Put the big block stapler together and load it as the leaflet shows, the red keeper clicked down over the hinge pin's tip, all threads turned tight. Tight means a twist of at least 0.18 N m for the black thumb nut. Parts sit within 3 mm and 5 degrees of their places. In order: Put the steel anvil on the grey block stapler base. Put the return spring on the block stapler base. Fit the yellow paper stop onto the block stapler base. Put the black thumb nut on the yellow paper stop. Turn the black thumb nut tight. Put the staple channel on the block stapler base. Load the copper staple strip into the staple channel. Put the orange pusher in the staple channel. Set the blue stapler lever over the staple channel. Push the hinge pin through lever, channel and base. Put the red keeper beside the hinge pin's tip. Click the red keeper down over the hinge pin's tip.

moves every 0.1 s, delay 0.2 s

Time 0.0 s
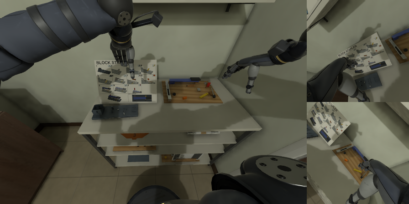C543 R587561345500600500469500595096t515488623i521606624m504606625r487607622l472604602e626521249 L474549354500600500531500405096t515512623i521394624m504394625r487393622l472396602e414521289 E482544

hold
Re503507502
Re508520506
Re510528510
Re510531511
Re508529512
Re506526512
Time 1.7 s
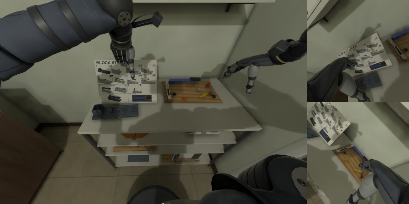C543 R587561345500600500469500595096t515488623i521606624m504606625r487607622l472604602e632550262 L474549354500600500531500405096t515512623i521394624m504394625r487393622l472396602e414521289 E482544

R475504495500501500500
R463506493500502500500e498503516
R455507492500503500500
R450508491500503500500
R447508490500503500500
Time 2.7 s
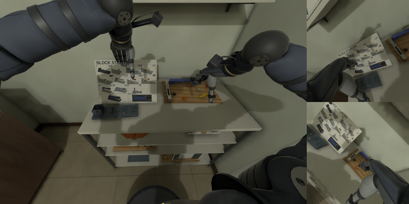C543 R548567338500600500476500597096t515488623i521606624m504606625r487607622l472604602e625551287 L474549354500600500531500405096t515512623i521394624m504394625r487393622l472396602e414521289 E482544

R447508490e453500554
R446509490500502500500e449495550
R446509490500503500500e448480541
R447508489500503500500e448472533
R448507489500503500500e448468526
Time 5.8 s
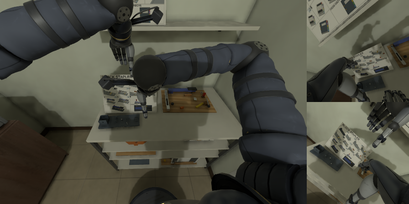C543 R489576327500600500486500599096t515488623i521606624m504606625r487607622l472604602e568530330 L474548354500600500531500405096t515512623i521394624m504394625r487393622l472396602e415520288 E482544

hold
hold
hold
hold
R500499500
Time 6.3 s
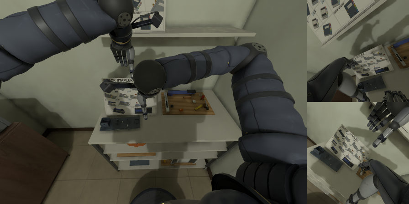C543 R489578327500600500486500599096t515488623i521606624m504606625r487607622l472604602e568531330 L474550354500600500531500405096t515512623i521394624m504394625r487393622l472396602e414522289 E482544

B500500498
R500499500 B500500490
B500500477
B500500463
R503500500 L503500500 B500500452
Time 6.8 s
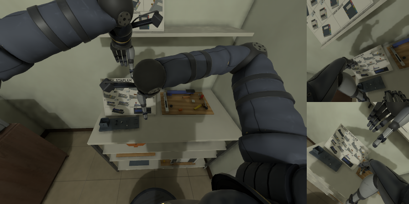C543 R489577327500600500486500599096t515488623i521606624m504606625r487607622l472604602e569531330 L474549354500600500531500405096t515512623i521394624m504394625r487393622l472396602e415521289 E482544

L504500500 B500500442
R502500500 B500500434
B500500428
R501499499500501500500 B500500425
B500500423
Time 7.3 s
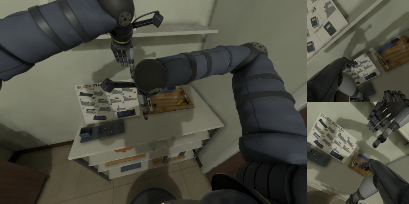C543 R489577327500600500486500599096t515488623i521606624m504606625r487607622l472604602e569531330 L474550354500600500531500405096t515512623i521394624m504394625r487393622l472396602e415521289 E482544

L501499500 B500500424
R500500500 B500500427
L500499499 B500500432
B500500439
B500500448
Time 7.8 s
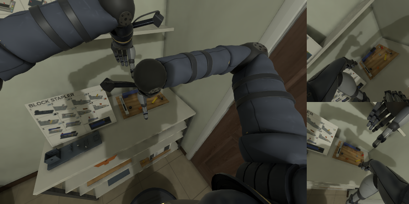C543 R489577327500600500487500599096t515488623i521606624m504606625r487607622l472604602e565531331 L474550354500600500531500405096t515512623i521394624m504394625r487393622l472396602e413521286 E482544

R498500499 L498500499 B500500459
B500500471
B500500484
R498499499500499500500 L497500500 B503500495
B514500500
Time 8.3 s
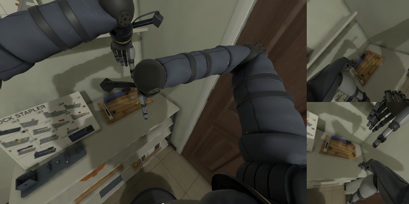C543 R489577327500600500487500599096t515488623i521606624m504606625r487607622l472604602e567531330 L474549354500600500531500405096t515512623i521394624m504394625r487393622l472396602e414521288 E482544

R498500501 B529500501
B542500501
B551500501
B553500500
B549500500
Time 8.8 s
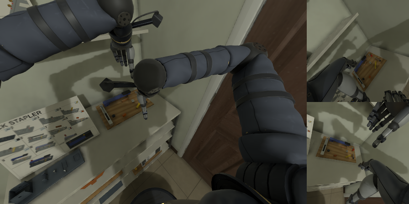C543 R489577327500600500486500599096t515488623i521606624m504606625r487607622l472604602e569531328 L474549354500600500531500405096t515512623i521394624m504394625r487393622l472396602e415522287 E482544

B539500500
B525500500
L502497494 B510500501
B501500506
B499500515
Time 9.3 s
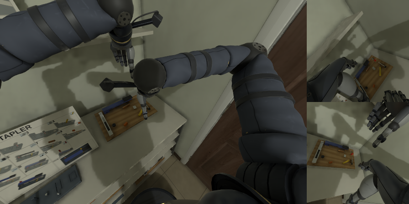C543 R489578326500600499486501599096t515488623i521606624m504606625r487607622l472604602e569531328 L474550354500600499531499405096t515512623i521394624m504394625r487393622l472396602e415521287 E482544

B500500525
L497501501 B500500534
L496501503 B500500542
R498500500 B500500550
L499499498 B500500557
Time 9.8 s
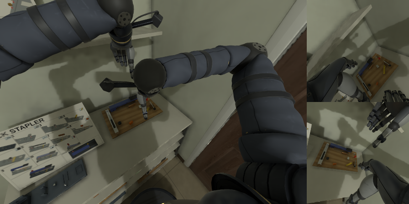C543 R489577327500600500486500599096t515488623i521606624m504606625r487607622l472604602e570531329 L474550354500600500531500405096t515512623i521394624m504394625r487393622l472396602e415521290 E482544

B500500564
R499500499 B500500570
L499500500 B500500574
B500500577
B500500580
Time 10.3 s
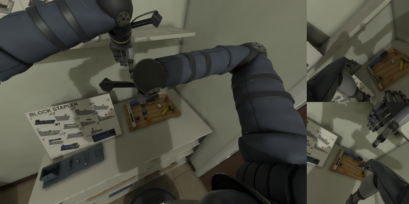C543 R488577327500600500486500599096t515488623i521606624m504606625r487607622l472604602e568531330 L473549354500600500531500405096t515512623i521394624m504394625r487393622l472396602e414522289 E482544

L500499498 B500500583
B500500583
B500500582
B500500581
B500500579
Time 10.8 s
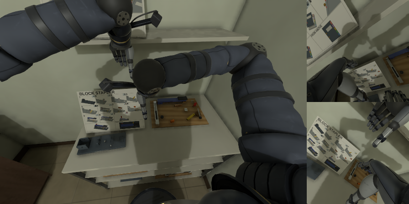C543 R488577327500600500486500599096t515488623i521606624m504606625r487607622l472604602e568531330 L473549354500600500531500405096t515512623i521394624m504394625r487393622l472396602e414521288 E482544

B500500575
B500500569
B500500563
L501500500 B500500557
B500500550
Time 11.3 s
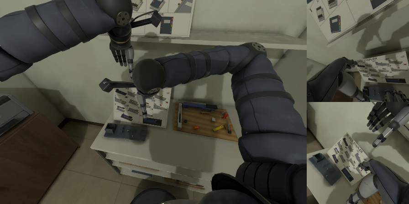C543 R489577327500600500486500599096t515488623i521606624m504606625r487607622l472604602e571531329 L473549354500600500531500405096t515512623i521394624m504394625r487393622l472396602e416521291 E482544

B500500542
B500500534
L502500500 B500500525
R502500500 B500500515
L502500500 B500500506
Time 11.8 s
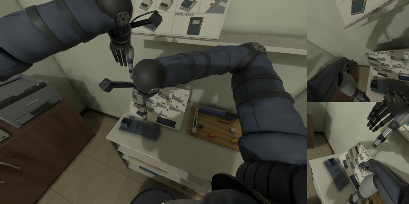C543 R489577327500600500486500599096t515488623i521606624m504606625r487607622l472604602e569531329 L473549354500600500531500405096t515512623i521394624m504394625r487393622l472396602e415522289 E482544

hold
hold
hold
hold
E498501
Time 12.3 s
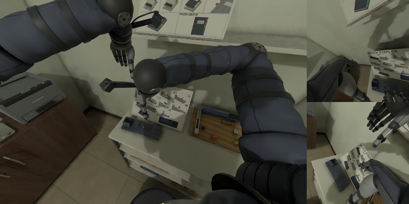C543 R489577327500600500486500599096t515488623i521606624m504606625r487607622l472604602e568531330 L474550354500600500531500405096t515512623i521394624m504394625r487393622l472396602e414521289 E482544

E481505
E454512
E428518
E418521
E431517
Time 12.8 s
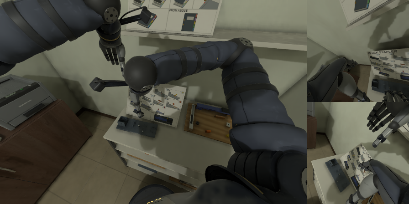C544 R482577326500600500479500598096t515488623i521606624m504606625r487607622l472604602e561531335 L465549352500600500537500407096t515512623i521394624m504394625r487393622l472396602e411521283 E478545

hold
hold
hold
hold
hold
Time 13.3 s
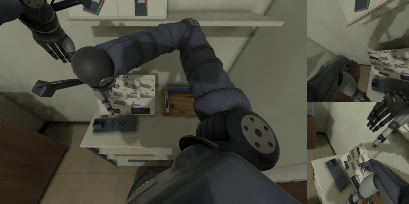C549 R453576317500600500450500587096t515488623i521606624m504606625r487607622l472604602e526529350 L429548337500600500564500423096t515512623i521394624m504394625r487393622l472396602e399520254 E460549

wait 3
Ri501500500r500494501l500499500
Ri502500500m501500500r500467498l502482507
Rm502500500r502439474l505451500
Ri502500500r502445453l507438474
Rr504471452l505457454
Rr502495472l503486462
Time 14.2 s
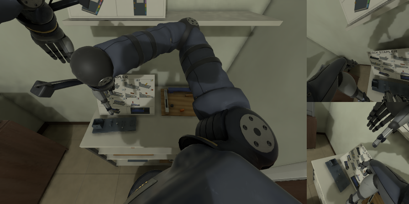C549 R453575317500600500449500586096t515488623i523605624m505606625r486569617l473582609e525529351 L429548336500600500565500424096t515512623i521394624m504394625r487393622l472396602e399520254 E459549

Rr500499491l501500481
Rr500500495l501501493
R504502502t500507501i500490501m500492500 L498504497500501500500
R513507508500502500500t500512501i500485501m500488500 L494513491501503501500
R522512516500504500500t500512501i500487500m500488500 L486524489503506502500
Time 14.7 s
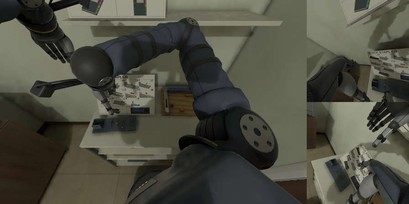C549 R453575317500600500449500586096t515488623i524605624m506606625r490540569l479539561e525529351 L429548336500600500565500424096t515512623i521394624m504394625r487393622l472396602e399520254 E459549

R530516523500505500500t500513500i500489500m500488500 L477533493504508503500
R534519529500506500500t500513500i500488500m500488500 L470539498504510503500
R537521532500506500500t500513500i500494500m500488500 L467542502504511502500
R538522533500507500500t500505500i500495500m500495500e556517496 L466543504504511502500
R539522533500507500500t500504500i500497500m500495500 L466543503505511503500
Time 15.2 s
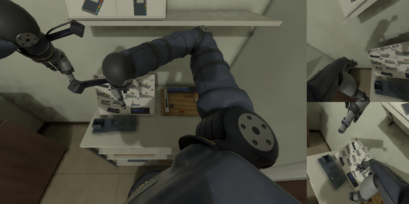C549 R465582327500600500456500590065t515506624i524584626m506588625r490540566l479539560e541536353 L419561333496600505555506417096t515512623i521394624m504394625r487393622l472396602e387529245 E459549

R538521532500506499500t500500499i500499500m500499500 L467543497505511503500
R538521532501506499500t500509499i499495499m500494499r500500498l500500499 L471544488505511502500
R538521533501507500500t500501500i500499500m500499500r500500499l500499500 L477541477506510502500
R538521533500507500500t500509500i500495500m500495499r500500499l500500499 L485537464506510502500
R538521532500507500500t500498500i500501500m501501500r500500501l500500501 L492532455506511501500
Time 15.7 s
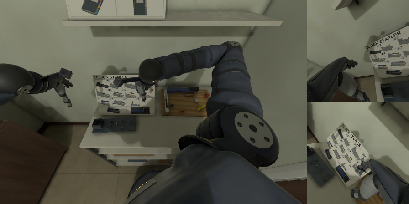C549 R486594344500600499466501594049t515515624i524579625m506579625r490540566l479539559e571546347 L402585333494599514536516408096t515512623i521394624m504394625r487393622l472396602e376545231 E459549

R539521532501507500500t500498500i500501500 L496529451505511501500
R539521532501507500500 L497528451505511501500
R539521532500507500500 L497528451505511500500
R540522530500506500500 L497529451505511500500
R542523527501506500500 L497529451505511500500
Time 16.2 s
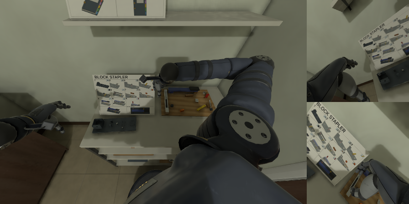C549 R506606362500600500479500598047t515516624i524578625m507578625r490540566l479539560e593552334 L397602310495596526517527405096t515512623i521394624m504394625r487393622l472396602e369557201 E459549

R544523523501507500500e520502475 L498528451505511500500
R545523519501507500500 L498528451505511500500
R543522516500506500500 L498526456505510499500
R538519512500506500500 L498521464504508499500
R533517510500505500500e510503484 L498518471502507499500
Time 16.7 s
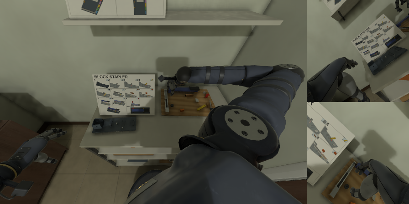C549 R529618376500600500491500600047t515516624i524578625m507579625r490540566l479539560e605552320 L396617284500593536497536407096t515512623i521394624m504394625r487393622l472396602e375560170 E459549

R530516510501504500500 L499514477502506499500
R529515510501504500500 L499510484502504500500
R530516508500504500500 L498508488501502500500
R530516509500505500500 L499507489500502500500
R537519511500506500500 L500505493500502500500
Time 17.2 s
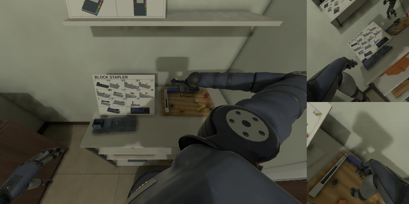C549 R548628382500600500500500600047t515516624i524578625m507579625r490540566l479539560e610553312 L395626269506591542487542410096t515512623i521394624m504394625r487393622l472396602e380554159 E459549

R544522513500506500500
R547524514500506500500
R547524514501507500500e500502497
R546524514501507499500e499504500
R544522513500506499500
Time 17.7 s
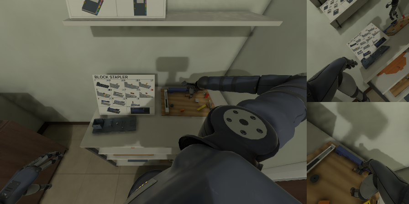C549 R568639388500600500510500600047t515516624i524578625m507579625r490540566l479539560e612552309 L395628267507590542485543411096t515512623i521394624m504394625r487393622l472396602e380551159 E459549

R536520511500505500500
R527518508500504500500
R515514505
R506509502
R501504500501501500500
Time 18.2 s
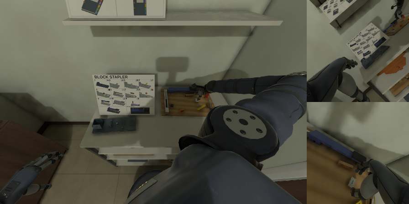C549 R589650394500600500520500598047t515516624i524578625m507579625r490540566l479539560e610553312 L395627267507591542485542411096t515512623i521394624m504394625r487393622l472396602e380551159 E459549

hold
hold
hold
hold
hold
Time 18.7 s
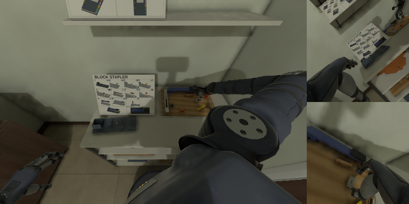C549 R591653395500600500521500598047t515516624i524578625m507579625r490540566l479539560e609553313 L395627267507591542485542411096t515512623i521394624m504394625r487393622l472396602e380551159 E459549

R500501500
R499506500
R499512500e494499511
R499515500e491498514
R499516500e491499514
R500512500e493501511
R500508499e495501507
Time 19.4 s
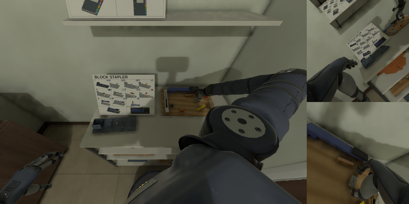C549 R591657395500600500521500598047t515516624i524578625m507579625r490540566l479539560e607553317 L395628267507591542485542411096t515512623i521394624m504394625r487393622l472396602e380551159 E459549

R500505499500500499500e497501505
R500504500e497500505
hold
hold
Ri500501500
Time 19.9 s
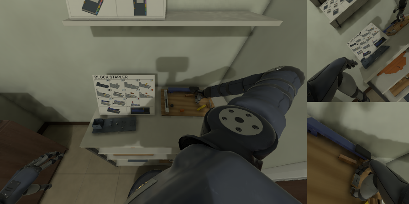C549 R590661395500600500521500598047t515516624i524578625m507579625r490540566l479539560e605553321 L395628267507591542485543411096t515512623i521394624m504394625r487393622l472396602e380551160 E459549

Rt500499501
hold
Rt500504500i500497500m500496500
R500501500t500505500i500495500
R501499500m500496500
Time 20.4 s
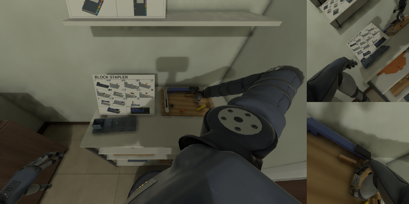C549 R591661395500600500521500598048t515516624i524578625m507579625r490540566l479539560e604553321 L395628267507591542485543411096t515512623i521394624m504394625r487393622l472396602e380551160 E459549

Rt501505500i500496500m500496500
Rt500504500i500496500m500496500
Rt500504500i500496500m500496500
Rt500504500i500496500m500496500
Rt500499500i500501500m500496500
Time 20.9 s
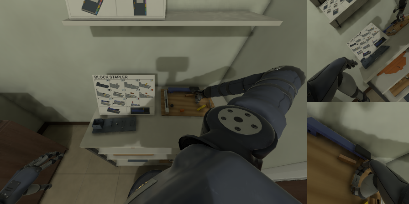C549 R591661394500600500521500598037t515520624i524573625m507573625r490540566l479539560e605553320 L395628266507591542485542411096t515512623i521394624m504394625r487393622l472396602e379551159 E459549

Rt501507498i500498499m499498499r500500499l500500499
Rt501515496i499494498m499495498r500500497l501500497
Rt502522494i499491498m499493497
Rt501519495m500491497r500500497l501500497
Ri499490498r500500497l501500497
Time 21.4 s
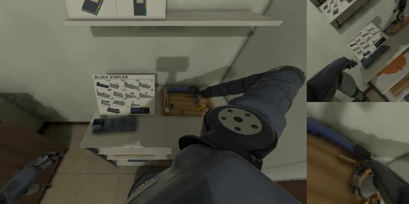C549 R591661395501600500521500598032t515523624i524570625m506570625r490540565l479539559e605553320 L395628267507591542485542411096t515512623i521394624m504394625r487393622l472396602e380551159 E459549

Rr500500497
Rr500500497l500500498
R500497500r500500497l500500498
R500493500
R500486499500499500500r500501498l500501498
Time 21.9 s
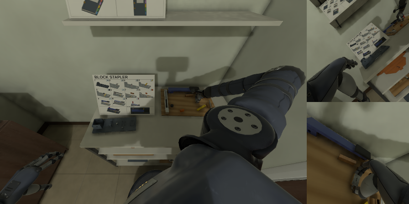C549 R591661395501600500521500598031t515524624i523570625m506570625r490540560l479539554e605553320 L395628267507591542485542411096t515512623i521394624m504394625r487393622l472396602e380551159 E459549

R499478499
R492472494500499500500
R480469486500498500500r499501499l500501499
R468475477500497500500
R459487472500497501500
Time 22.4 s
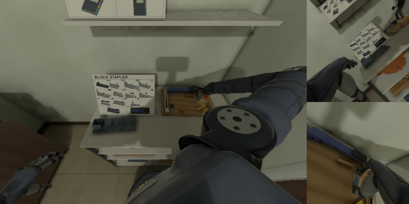C549 R588650393501600500519500598031t515524624i523570625m506570625r490541557l479540552e608550314 L395628266507591542485542411096t515512623i521394624m504394625r487393622l472396602e379551159 E459549

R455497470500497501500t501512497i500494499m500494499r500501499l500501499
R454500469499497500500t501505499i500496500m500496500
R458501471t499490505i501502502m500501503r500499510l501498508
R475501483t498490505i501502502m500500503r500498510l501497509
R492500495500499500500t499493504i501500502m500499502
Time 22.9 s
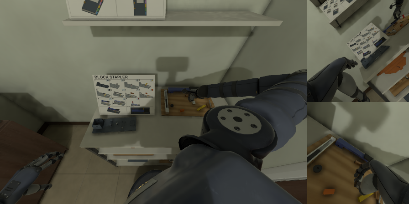C549 R566645378500600500514500599001t517543619i523559623m506559622r490542556l478542551e611549309 L395628267507591542485542411096t515512623i521394624m504394625r487393622l472396602e380551159 E459549

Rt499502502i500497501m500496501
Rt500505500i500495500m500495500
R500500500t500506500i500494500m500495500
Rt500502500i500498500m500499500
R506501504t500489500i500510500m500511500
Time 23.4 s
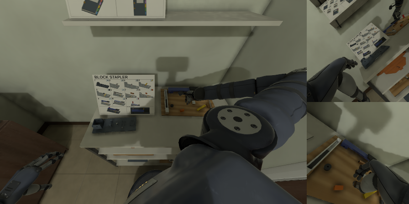C549 R562645375501600500513500599005t515537625i524557626m506556625r490540566l479539560e610549311 L395628267507591542485542411096t515512623i521394624m504394625r487393622l472396602e379551159 E459549

R517504511t500479500i500521500m500520500
R528507519500501500500t500479500i500517500m500520500
R535509524i500513500m500513500
R535509524
R532509522
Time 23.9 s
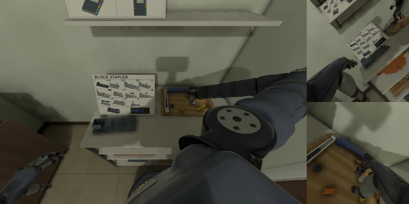C549 R570647381501600500514500599040t515519625i524574626m506575626r490540566l479539560e611549311 L395628267507591542485542411096t515512623i521394624m504394625r487393622l472396602e380551159 E459549

R523510515
R512511508
R505508503
hold
hold
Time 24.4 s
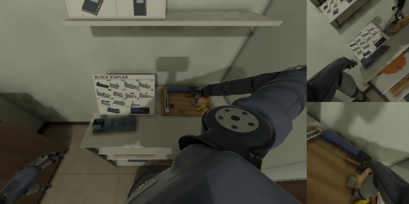C549 R582653389500600500514500599048t515516625i524578626m506578626r490540566l479539560e609549314 L395628267507591542485542411096t515512623i521394624m504394625r487393622l472396602e380551159 E459549

hold
hold
R499505500500501501500
R499511500
R499513500
R500512500
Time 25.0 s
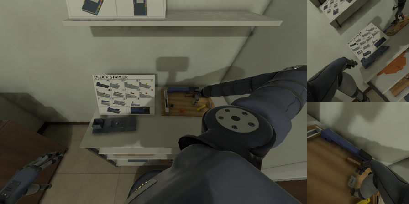C549 R583655389500600500515500599048t515516625i524578626m506578626r490540566l479539560e608550315 L395628267507591542485542411096t515512623i521394624m504394625r487393622l472396602e380551159 E459549

R500510500
R500508500
R500505500
R500502500
hold
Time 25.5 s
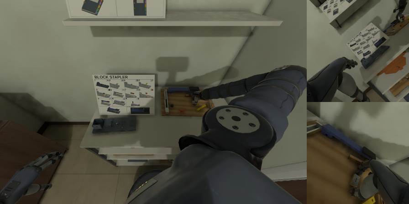C549 R582660389500600500515500599048t515516625i524578626m506578626r490540566l479539560e606552319 L395628267507591542485542411096t515512623i521394624m504394625r487393622l472396602e380551159 E459549

hold
Rt500508500i500494500m500495500
hold
Ri500494500m500495500
Rt500506500i500494500m500495500
Rt500500499i500494500m500495500
Ri500499500m500497500
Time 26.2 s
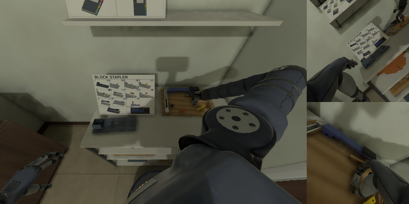C549 R582661389500600500515500599035t515523625i524573626m506574626r490540566l479539560e606552319 L395628267507591542485542411096t515512623i521394624m504394625r487393622l472396602e380551159 E459549

Rt501509498i499496499m500497499r500500499l500500499
Rt502519496i499493498m500495498r500500497l500500497
Rt502524494i499490497m500492497l501500497
Rt502522494i499489497r500500497
Rm499491496r500500497l501501497
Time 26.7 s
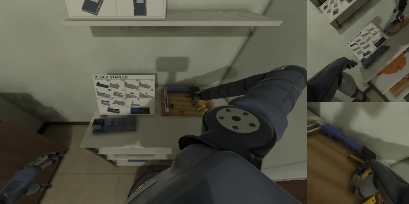C549 R582661389500600500515500599032t515524624i524570626m506571626r490540565l479539558e606552319 L395628267507591542485542411096t515512623i521394624m504394625r487393622l472396602e380551159 E459549

hold
Rr500500497l500500498
R500500500m500491497r500501497l500500498
hold
R500498500
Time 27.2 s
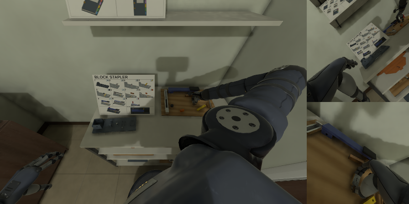C549 R582661389500600500515500599031t515525624i524570626m506570625r490540561l479540554e606552319 L395628267507591542485542411096t515512623i521394624m504394625r487393622l472396602e380551159 E459549

R500493500r500501498l500501498
R500485499
R499476499
R490471493500499500500r500501499l500501499e512492480
R477471484500498500500
